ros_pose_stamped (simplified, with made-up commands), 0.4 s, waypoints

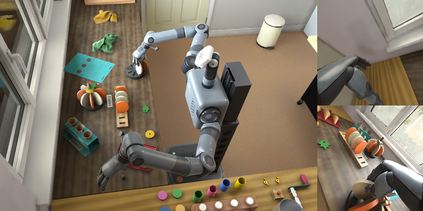R 377 -522 145, 4 0 -100, 91 41 4, 4, tips 16 36 123, 24 56 125, 6 56 125, -14 43 56. L 603 452 426, 0 0 -100, -91 -42 0, 96, tips 17 13 122, 29 -106 123, 6 -107 125, -18 -107 121. Base. Camera 517 969 1541, -12 -61 -78, -99 16 3
right_pose: {position: {x: 0.3767, y: -0.5217, z: 0.1452}, orientation: {x: 0.541, y: 0.841, z: 0.010, w: 0.017}}
right_gripper: {position: 0.0040}
right_thumb: {thumb_x: 0.0165, thumb_y: 0.0359, thumb_z: 0.1230}
right_index: {index_x: 0.0243, index_y: 0.0563, index_z: 0.1250}
right_middle: {middle_x: 0.0056, middle_y: 0.0565, middle_z: 0.1245}
right_ring: {ring_x: -0.0136, ring_y: 0.0432, ring_z: 0.0562}
left_pose: {position: {x: 0.6030, y: 0.4519, z: 0.4258}, orientation: {x: -0.842, y: 0.539, z: -0.001, w: 0.001}}
left_gripper: {position: 0.0960}
left_thumb: {thumb_x: 0.0169, thumb_y: 0.0126, thumb_z: 0.1220}
left_index: {index_x: 0.0291, index_y: -0.1060, index_z: 0.1235}
left_middle: {middle_x: 0.0056, middle_y: -0.1069, middle_z: 0.1246}
left_ring: {ring_x: -0.0180, ring_y: -0.1070, ring_z: 0.1210}
base: {forward: 0.0000, left: 0.0000, turn_left: 0.000}

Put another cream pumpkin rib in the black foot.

right_pose: {position: {x: 0.3767, y: -0.5217, z: 0.1352}, orientation: {x: 0.541, y: 0.841, z: 0.011, w: 0.014}}
right_gripper: {position: 0.0000}
right_thumb: {thumb_x: 0.0218, thumb_y: 0.0699, thumb_z: 0.1057}
right_index: {index_x: 0.0223, index_y: 0.0345, index_z: 0.1149}
right_middle: {middle_x: 0.0056, middle_y: 0.0393, middle_z: 0.1154}
right_ring: {ring_x: -0.0135, ring_y: 0.0432, ring_z: 0.0561}
left_pose: {position: {x: 0.6034, y: 0.4515, z: 0.4258}, orientation: {x: -0.842, y: 0.540, z: -0.001, w: 0.003}}
base: {forward: 0.0002, left: 0.0000, turn_left: 0.000}
